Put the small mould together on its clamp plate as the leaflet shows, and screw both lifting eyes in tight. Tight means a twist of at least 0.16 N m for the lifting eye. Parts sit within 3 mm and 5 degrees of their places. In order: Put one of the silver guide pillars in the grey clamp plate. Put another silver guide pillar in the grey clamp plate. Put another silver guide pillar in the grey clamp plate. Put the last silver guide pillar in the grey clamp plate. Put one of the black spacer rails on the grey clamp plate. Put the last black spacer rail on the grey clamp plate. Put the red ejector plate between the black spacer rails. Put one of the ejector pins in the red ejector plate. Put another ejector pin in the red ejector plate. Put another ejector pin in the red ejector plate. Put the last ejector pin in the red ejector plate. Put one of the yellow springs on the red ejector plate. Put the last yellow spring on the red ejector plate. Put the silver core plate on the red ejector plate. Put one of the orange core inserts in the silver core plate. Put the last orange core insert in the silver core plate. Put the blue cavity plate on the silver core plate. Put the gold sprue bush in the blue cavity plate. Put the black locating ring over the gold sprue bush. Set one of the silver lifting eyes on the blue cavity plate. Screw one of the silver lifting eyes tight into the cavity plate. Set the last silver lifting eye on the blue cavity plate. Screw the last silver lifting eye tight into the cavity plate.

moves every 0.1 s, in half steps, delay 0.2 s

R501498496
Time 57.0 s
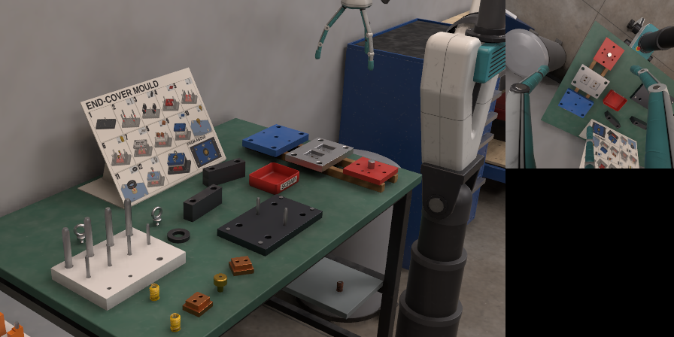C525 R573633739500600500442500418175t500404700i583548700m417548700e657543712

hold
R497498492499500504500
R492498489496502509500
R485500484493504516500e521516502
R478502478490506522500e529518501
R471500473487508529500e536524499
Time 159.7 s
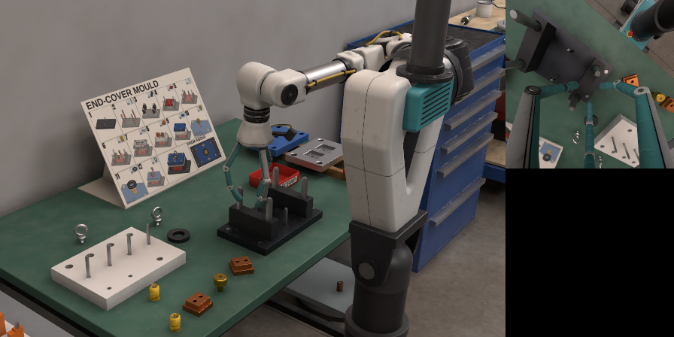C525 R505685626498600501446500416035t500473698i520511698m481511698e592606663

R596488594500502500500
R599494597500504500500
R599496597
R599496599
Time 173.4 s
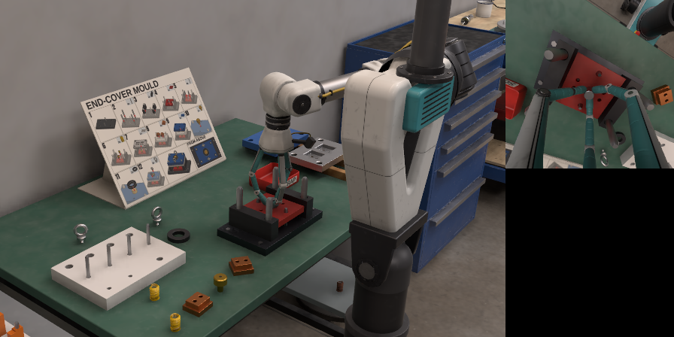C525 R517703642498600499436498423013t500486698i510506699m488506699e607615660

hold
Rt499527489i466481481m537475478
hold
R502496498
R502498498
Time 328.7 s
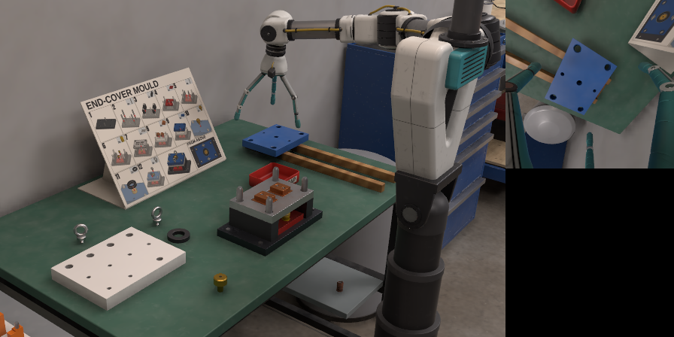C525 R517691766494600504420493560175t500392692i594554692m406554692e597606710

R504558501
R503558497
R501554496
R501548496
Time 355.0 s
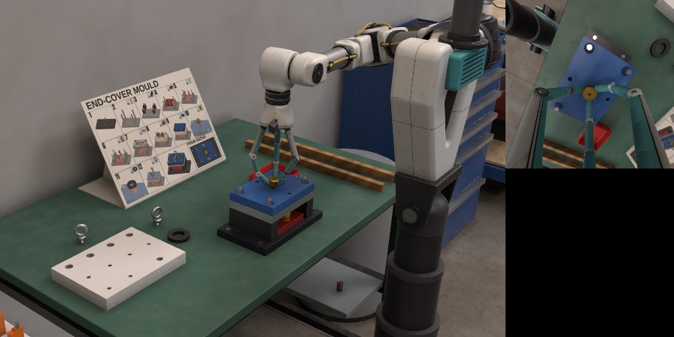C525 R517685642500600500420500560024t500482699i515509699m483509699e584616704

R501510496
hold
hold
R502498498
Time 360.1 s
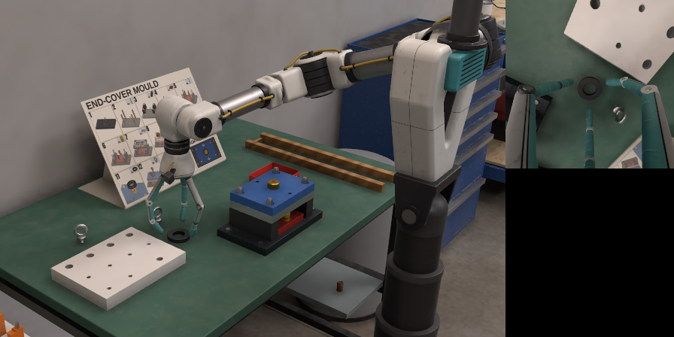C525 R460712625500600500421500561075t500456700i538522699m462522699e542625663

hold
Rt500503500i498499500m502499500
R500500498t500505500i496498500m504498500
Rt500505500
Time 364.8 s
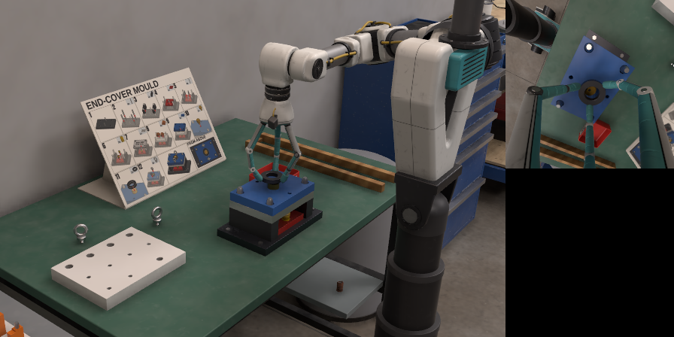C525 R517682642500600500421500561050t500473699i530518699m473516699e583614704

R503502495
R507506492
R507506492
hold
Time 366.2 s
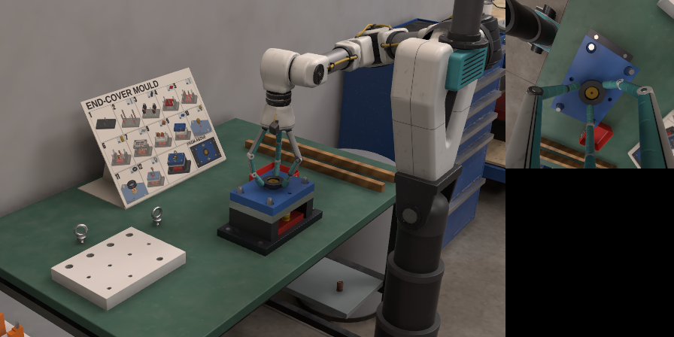C525 R518686641500600500421500561050t500473699i530518699m473516699e584616704

R502508498t500510498i480492495
R500504498
R500498498
hold
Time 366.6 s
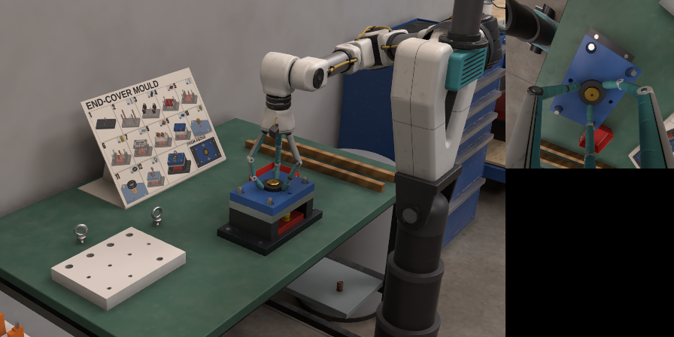C525 R518688641500600500421500561050t500473699i530518699m473516699e584617704

hold
hold
R501498496
hold
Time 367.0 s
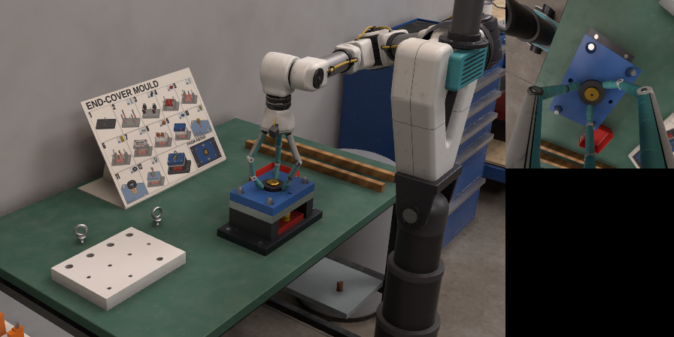C525 R518688641500600500421500561050t500473699i530518699m473516699e584617704

Rt500508498i485494497m515494497
Rt500503499i495498499m505498499
Rt500499500i501500500m500501500
Rt500498500i501500500m499500500
Rt500498500i501500500m499501500
Rt500498500i502501500m498501500
Rt500493500i505503500m495503500
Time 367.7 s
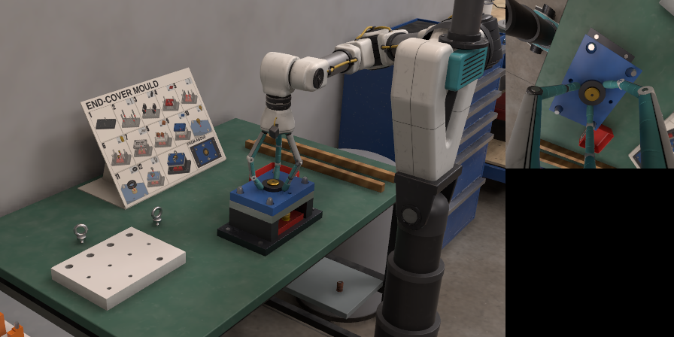C525 R518688641500600500421500561054t500470699i531519699m471517699e584617704

Rt500488500i510505500m492505500
Ri508503500m494504500
Rm496502500
Rm500499500
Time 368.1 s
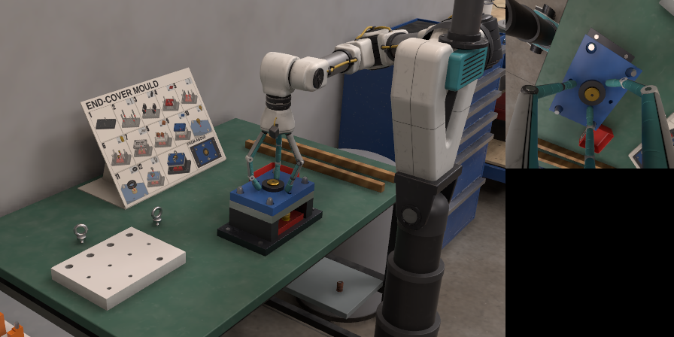C525 R518688641500600500421500561073t500459699i540523699m464522699e584617704

Rm500499500
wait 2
R500480498
R500460498
R500440498i499500500
R502436498i498499500
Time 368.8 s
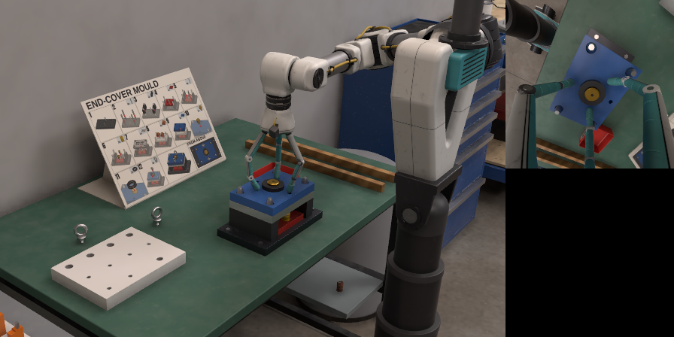C525 R518686641500600500421500561075t500458699i541523699m463521699e584616704

R502452498i497498500
Ri497498500
R501490496
hold
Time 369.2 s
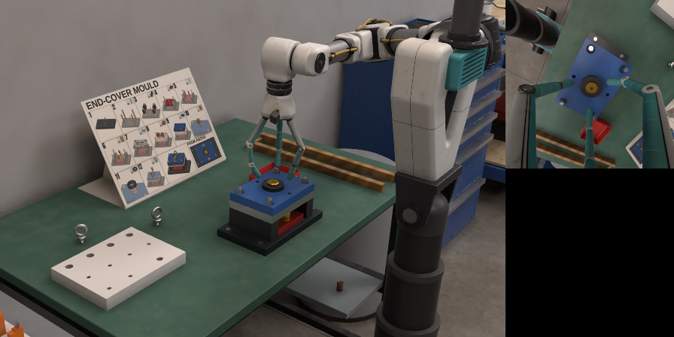C525 R518677641500600500421500561073t500458699i539522699m463521699e583612705

hold
hold
B499503500
B495512500
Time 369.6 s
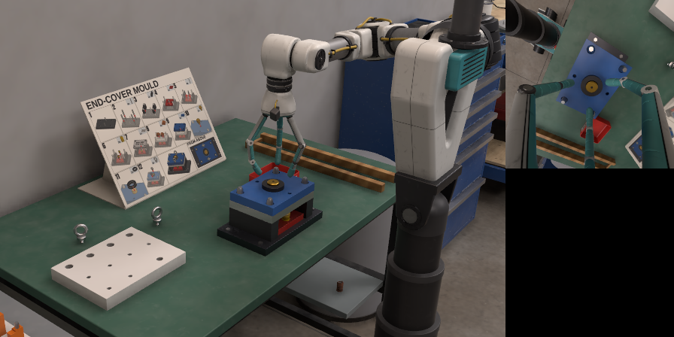C525 R518677641500600500421500561072t500458699i537521699m463521699e583612705

B491525499
B486538499
B482548499
B479555499
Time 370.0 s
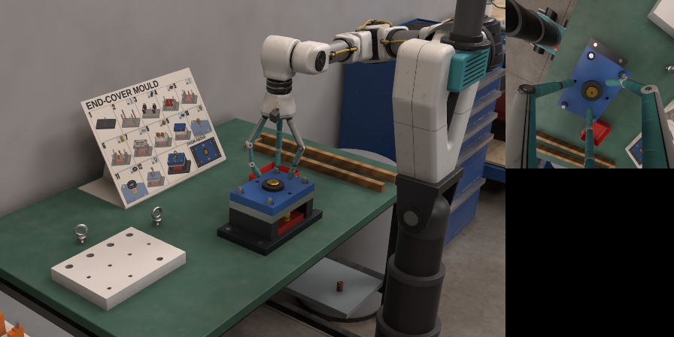C525 R517677633500600500421500561072t500458699i537521699m463521699e579612694

B479558499
B478557499
B479553499
B482546499
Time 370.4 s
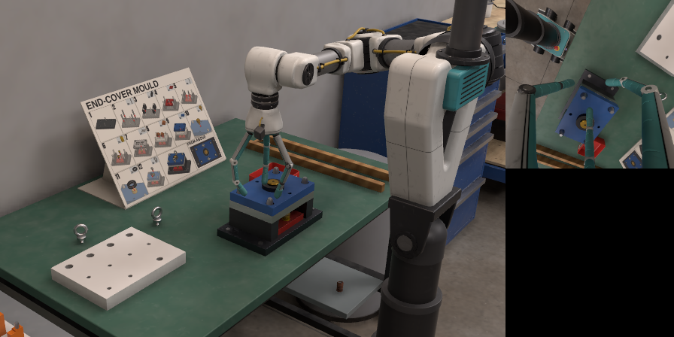C525 R507677606501600501421500561072t500458699i537521699m463521699e571612669

B486538500
B490527500
B494514500
hold
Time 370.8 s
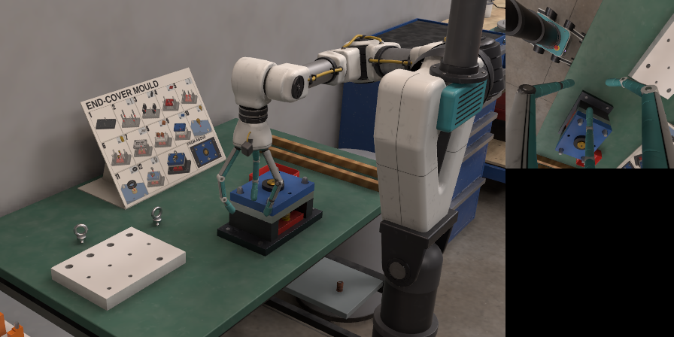C525 R503677589501600501421500562072t500458699i537521699m463521699e569612653

hold
hold
hold
hold
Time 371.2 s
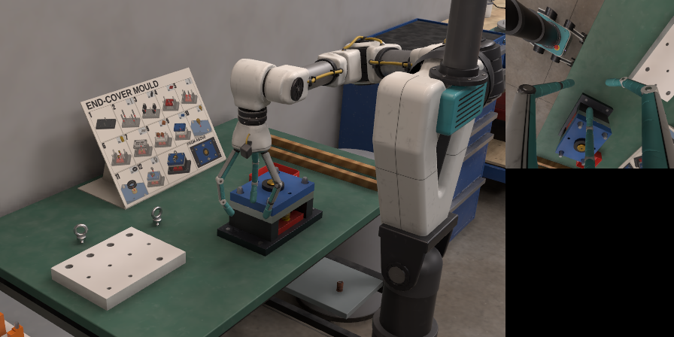C525 R503677590500600500421500562072t500458699i537521699m463521699e570612652

hold
hold
hold
hold
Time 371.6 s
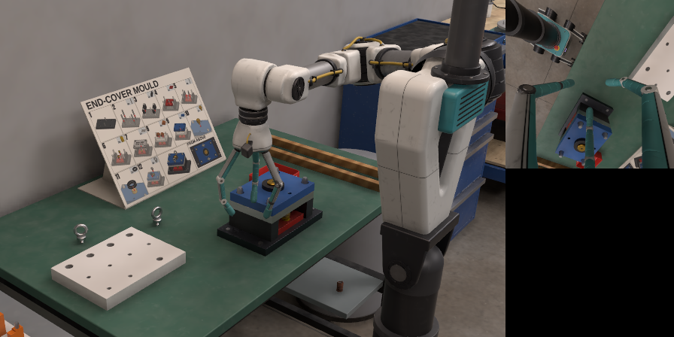C525 R503677589500600500421500561072t500458699i537521699m463521699e568612652

hold
R481498515t500503500i497499500m503499500
R458498534t500508500i492496500m508496500
R431498559t500511500i490494500m510494500
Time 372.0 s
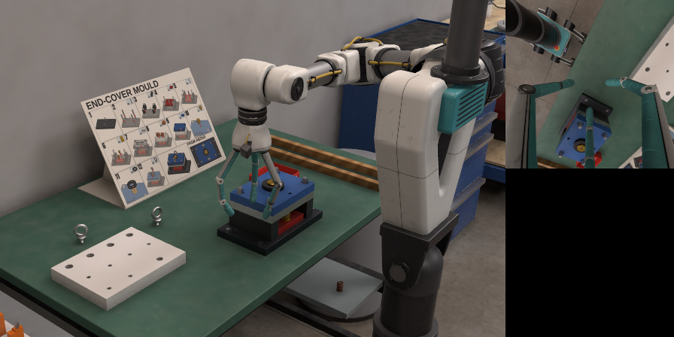C525 R502677589500600500421500562071t500459699i537521699m463521699e568612652

R412498575t500501500i499499500m501499500
R402498586t500505499i493496499m507496499
R399498588t500502500i498499500m502499500
R397498589t500504500i496498500m504498500
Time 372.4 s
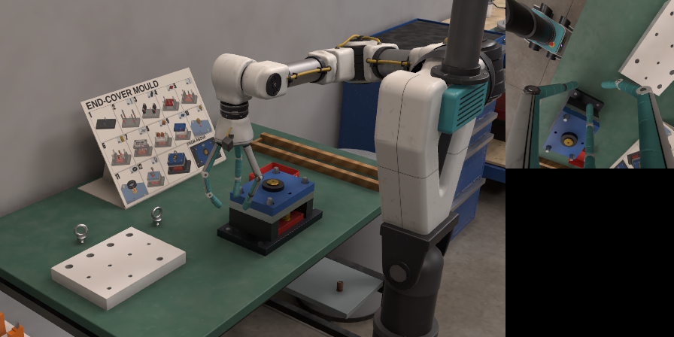C525 R489677601501600500421501562055t500466699i530517699m471517699e565610651

R397498589t500502500i497498500m504498500e455480481
R397496589t500508499i490494498m511494498
R397496589t500500501i499500500m501499500
R397498589t500498501i503502501m496502501
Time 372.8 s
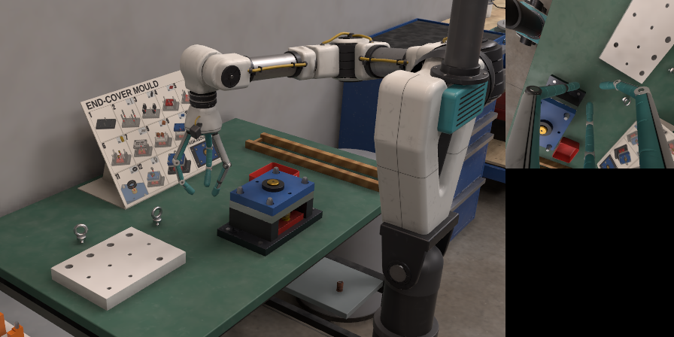C525 R472677616501600500421501561039t500473698i522513698m479513699e557608647

R397498589501498504500
R399506588
R406520583
R428556563
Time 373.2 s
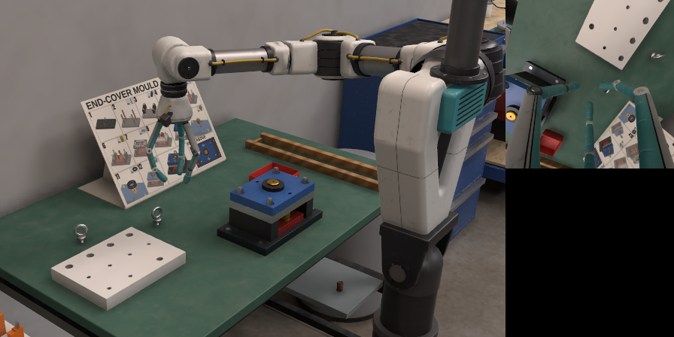C525 R455677631501600499421501561045t500471699i525515699m475514700e546606640

R455588539e452528449
R481602517
R495592505
R500560500
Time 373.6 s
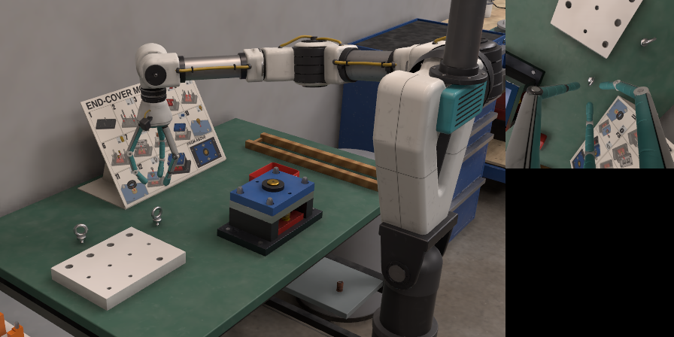C525 R445689640501600499421501561045t500471699i525515699m475514700e537609631

hold
hold
hold
R501498496
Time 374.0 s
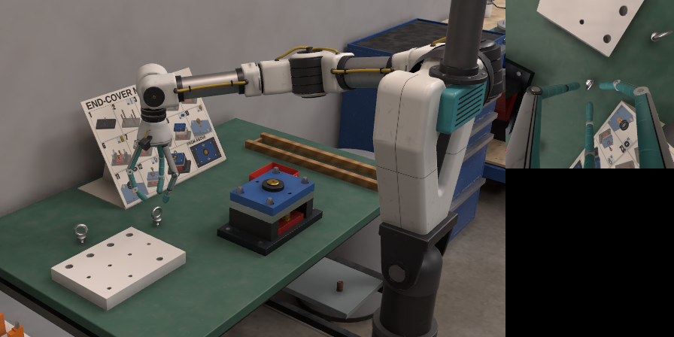C525 R445697640500600500421500561045t500471699i525515699m475514700e536613630

hold
hold
hold
R501496494
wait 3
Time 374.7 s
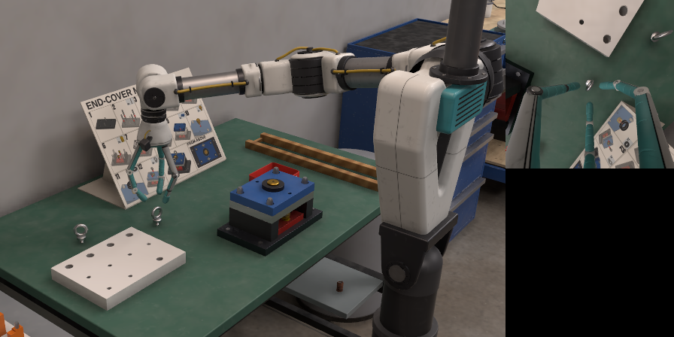C525 R445697640500600500421500561045t500471699i525515699m475514700e536613630

hold
R502518500
R502538502
R502560502502500498500
R502566502
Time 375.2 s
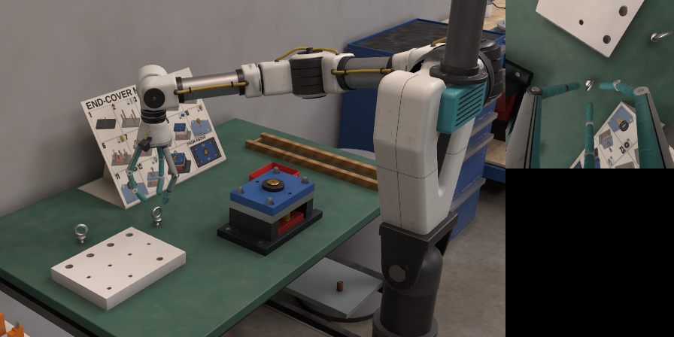C525 R445698640500600500421500561045t500471699i525515699m475514700e536613629

R502564500
R502558498
R502538498
hold
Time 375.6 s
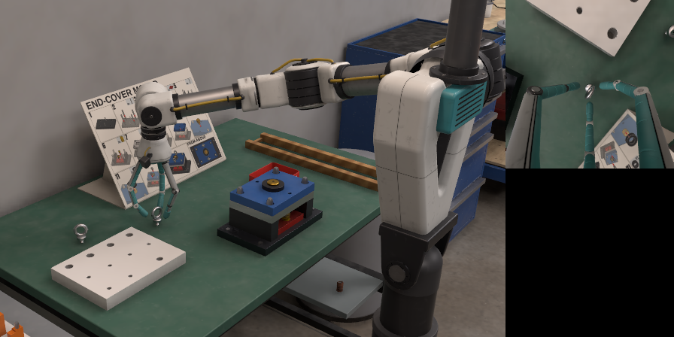C525 R445711641501600500421501561045t500471699i525515699m475514700e534619624

hold
Rt500503500i498499500m503499500
Rt500505500i496498500m505497500
Rt500505500i496498500
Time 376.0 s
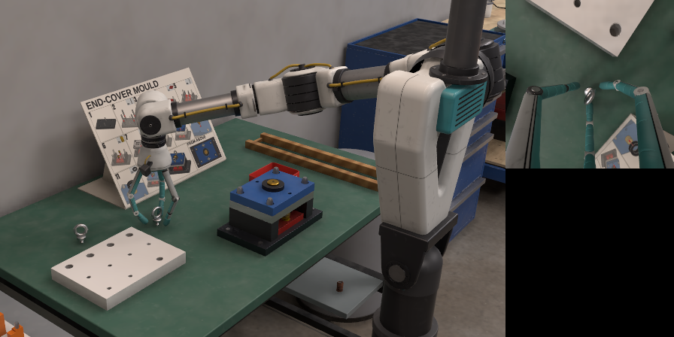C525 R445713640501600500421500561044t500471699i525515699m475514700e533620623

R502498498t500505500i496498500m504497500
Rt500505500i496498500m504497500
Rt500505500i496498500m504498500
Rt500505500i496498500m505498500
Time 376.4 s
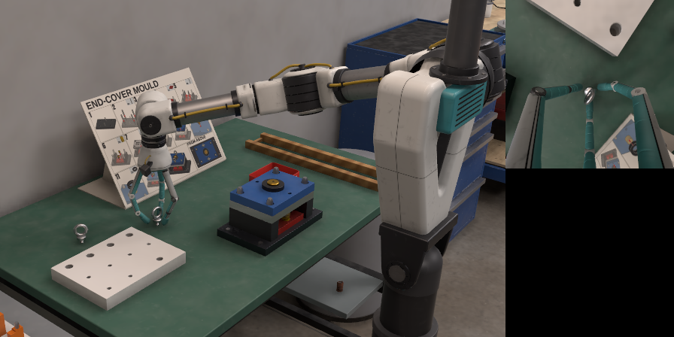C525 R445713641501600500421500561031t500479699i520512699m481510700e533620623

Rt500505500i497498500m505498500
Rt500505500i497497500m504497500
Rt500505500i497498500m504497500
Rt500500499i501500500m500499500
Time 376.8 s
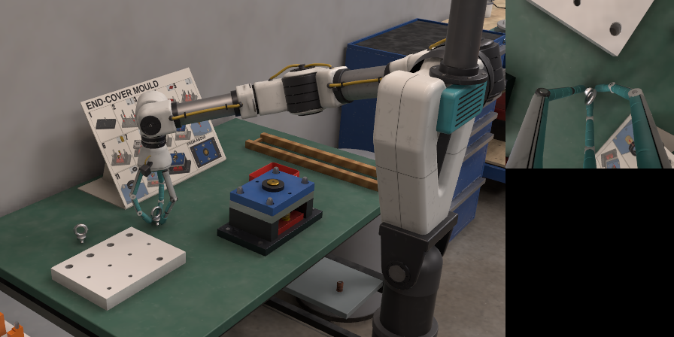C525 R445713641501600500421500561020t500485700i516509699m487508700e533620623

Rt500504498i495497498m506497497
Rt500509497i490494496m511494495
Rt500510497i487493496m513493495
Rm511493496
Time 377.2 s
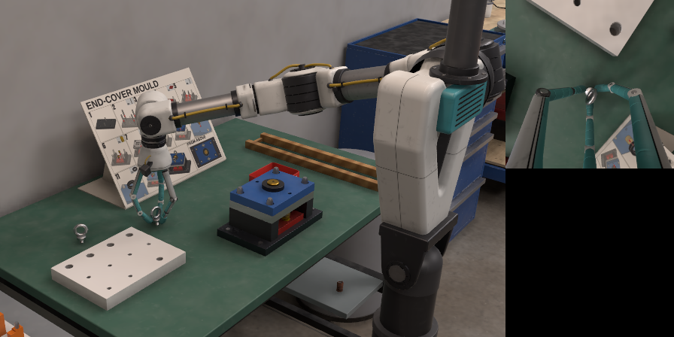C525 R445713641501600500421500561018t500486699i515509699m488508699e533620623

Ri488493496m511492496
hold
R502490498
R503480497
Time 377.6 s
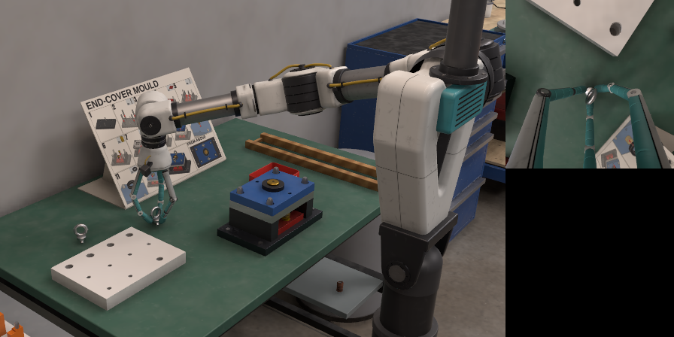C525 R445713641501600500421500561017t500486699i514509699m488507699e533621623

R502462498
R502444498e508472519
R501418496e508462525
R501392496e511448530
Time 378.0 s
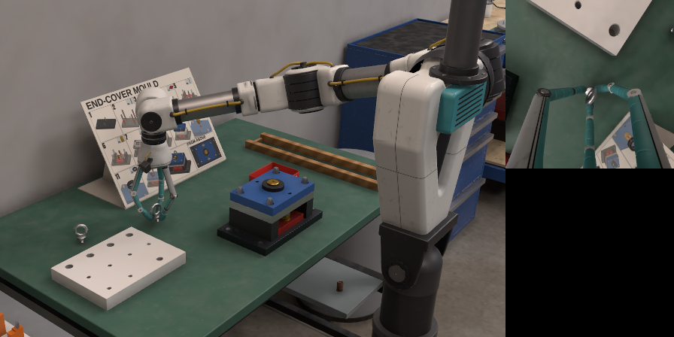C525 R445710641500600500421500561017t500486699i514509699m488507699e534620624

R503372495e511438532
R507364496
R529376493
R564400492
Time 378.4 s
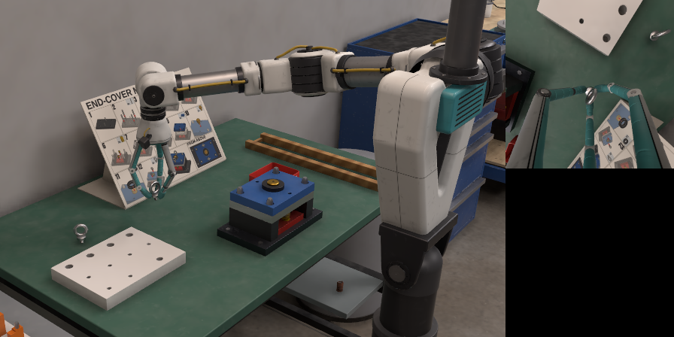C525 R445690641500600501421500561017t500486699i514509699m488507699e537609631

R598434488
R623464489
R634484486e624506577
R638496485e626504568
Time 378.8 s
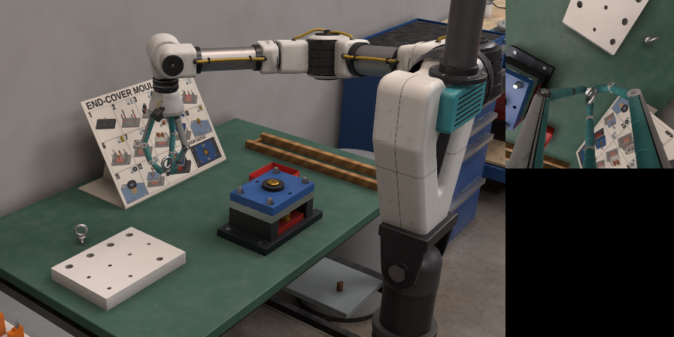C525 R458677640500600501421499561017t500486699i514509699m488507699e550605643

R640498483
R640500483i489492495m511494496
R640498483
R640498483
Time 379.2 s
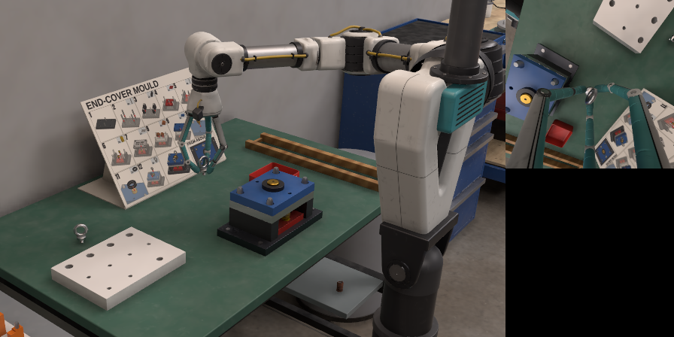C525 R481677638500600501421499561017t500486699i514509699m488507699e571606654

R640498483
R638498485
R638500485e628488514
R636504486e631486507
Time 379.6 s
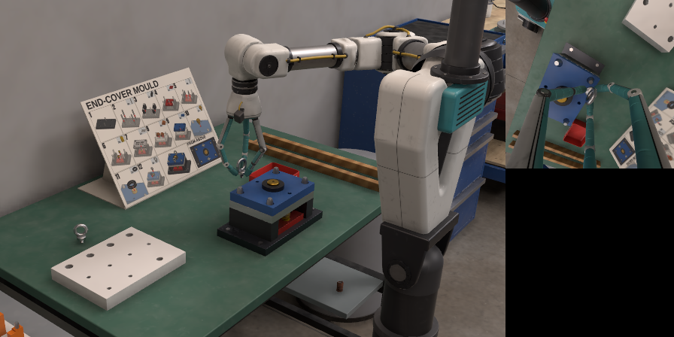C525 R501677636500600501421499561017t500486699i515508699m488507699e587607658

R618516486t500506498i492495497m507495497e615490501
R587536486e589502496
R553540490
R523528495
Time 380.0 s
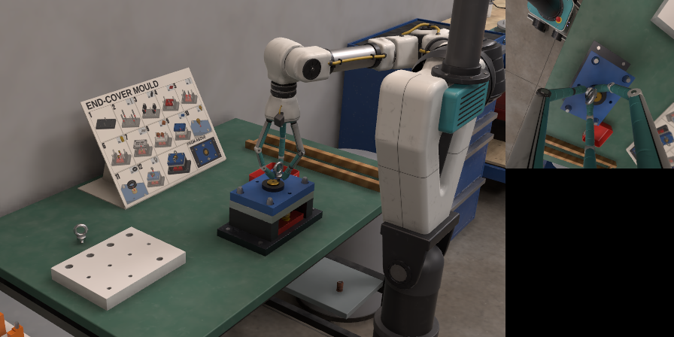C525 R524679634500600501421499561017t500486699i515508699m488507699e611605660

hold
hold
hold
hold
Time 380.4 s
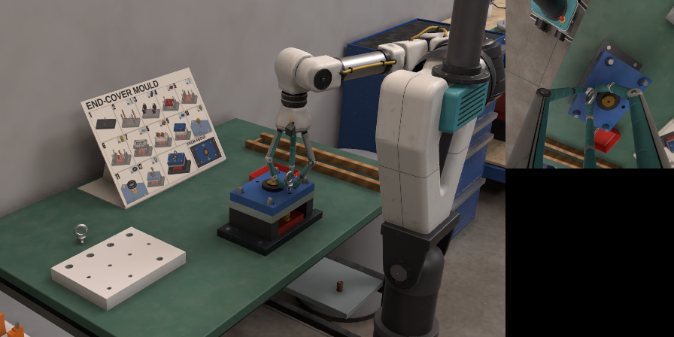C525 R527683634501600500421500561017t500486699i515508699m488507699e614606660

hold
R500498498
hold
R500498498
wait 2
R502502500
R502504502
R502504502
hold
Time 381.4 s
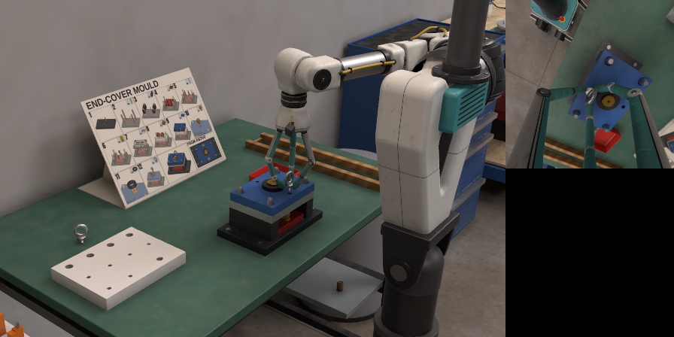C525 R527684634501600500421500561017t500486699i515508699m488507699e614606660

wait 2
R501498496
R501502496
R501506496
R502508498
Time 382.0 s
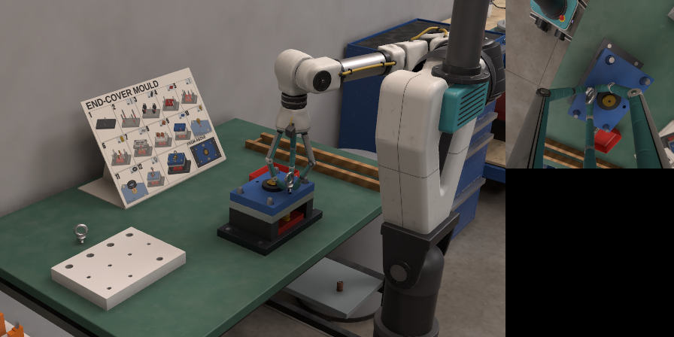C525 R527684635501600500421500561017t500486699i515508699m488507699e614606660

R500508498
R500508498
R499508496
hold
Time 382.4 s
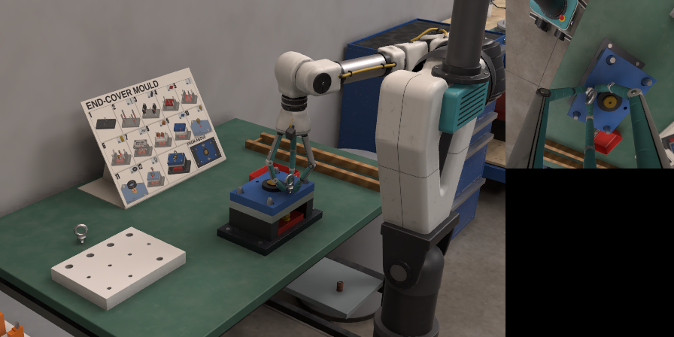C525 R527686635501600500421500561017t500486699i515508699m488507699e614607659

Rm507497498
R500498498
hold
hold
